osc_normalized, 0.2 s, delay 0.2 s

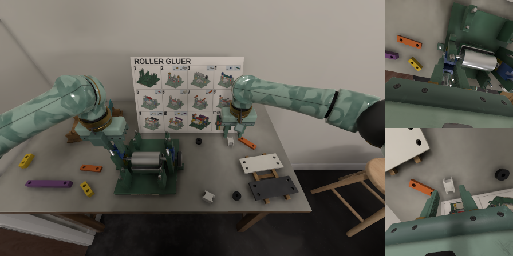R 555 -155 55, 0 0 -100, 0 100 0, 44. L 446 235 119, 1 0 -100, 1 -100 0, 22. Base. Head 0 49. Camera 167 0 535, 66 0 -75, 0 -100 0

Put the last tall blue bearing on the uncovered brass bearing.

[0.000, 0.000, 0.000, 0.000, 0.000, 0.000, 0.19, 0.000, 0.000, -0.033, 0.000, 0.000, 0.000, 0.99, 0.000, 0.000, 0.000, 0.000, 0.000]
